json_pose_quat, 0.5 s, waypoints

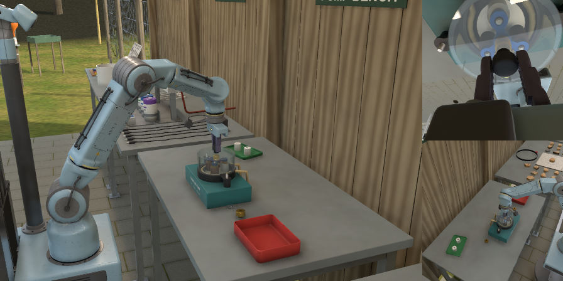R 561 126 165, 0 0 -100, 1 -100 0, 27. Base. Camera 91 -1230 671, 30 90 -32, 95 -32 -1
{"arm": {"position": [0.561, 0.126, 0.165], "rotation": [0.001, 1.000, 0.003, -0.002], "gripper": 0.027}, "base": [0.000, 0.000, 0.000]}

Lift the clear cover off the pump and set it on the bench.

{"arm": {"position": [0.561, 0.126, 0.182], "gripper": 0.018}}
